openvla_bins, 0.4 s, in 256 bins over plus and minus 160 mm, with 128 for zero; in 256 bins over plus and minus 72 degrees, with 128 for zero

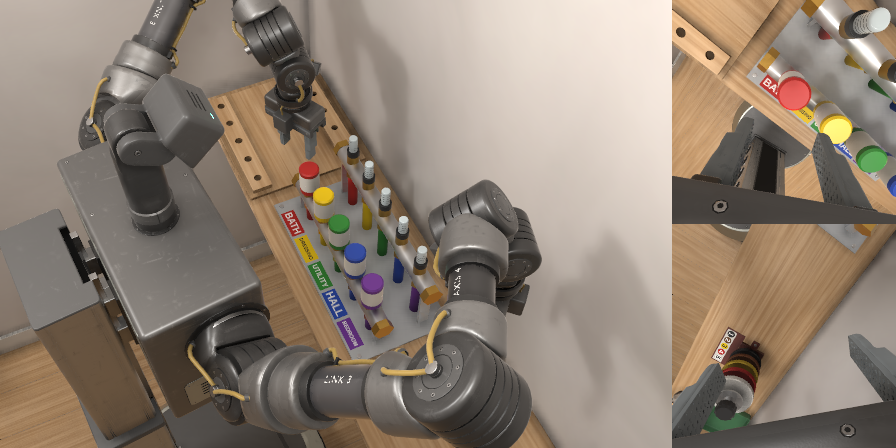R 217 148 1167, 1 59 81, 34 -76 55, 110. L -75 -155 1556, 2 58 81, 79 49 -37, 53. Base. Camera 1422, -1 -59 -81

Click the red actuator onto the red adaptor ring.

128 128 128 128 128 128 255 121 124 118 128 128 128 124 128 128 128
